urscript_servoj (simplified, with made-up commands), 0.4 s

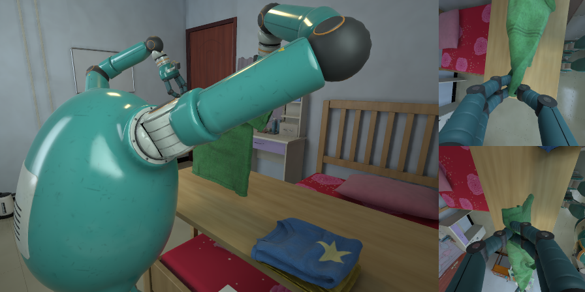R joints 126 90 -71 116 121 -83 -121, 398 -189 1227, 31 31 -90, -95 2 -32, 0, tips 0 -6 146, 12 5 148, -12 5 147. L joints 119 98 -63 119 121 -86 58, 382 237 1223, 33 -29 -90, -94 -9 -32, 0, tips 0 7 147, 12 -7 147, -12 -5 147. Torso joints 465. Base. Camera -234 -667 1273, 66 71 -24, 73 -68 1
right: servoj([2.2015, 1.5626, -1.2383, 2.0296, 2.1087, -1.4507, -2.1107])
right: rq_move(255)
right: set_thumb([0.000, -0.006, 0.146])
right: set_index([0.012, 0.005, 0.148])
right: set_middle([-0.012, 0.005, 0.147])
left: servoj([2.0760, 1.7070, -1.1045, 2.0782, 2.1145, -1.5019, 1.0101])
left: rq_move(255)
left: set_thumb([0.000, 0.007, 0.147])
left: set_index([0.012, -0.007, 0.147])
left: set_middle([-0.012, -0.005, 0.147])
set_torso([0.465])
set_base([0.000, 0.000, 0.0000])

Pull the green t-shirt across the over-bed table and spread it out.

right: servoj([2.2521, 1.6116, -1.1785, 2.0627, 2.1677, -1.4977, -2.0728])
right: set_thumb([0.000, 0.013, 0.135])
right: set_index([0.012, -0.012, 0.140])
right: set_middle([-0.012, -0.011, 0.140])
left: servoj([2.1251, 1.7588, -1.0451, 2.1043, 2.1876, -1.5467, 1.0418])
left: set_thumb([0.000, -0.014, 0.136])
left: set_index([0.012, 0.007, 0.140])
left: set_middle([-0.012, 0.011, 0.140])
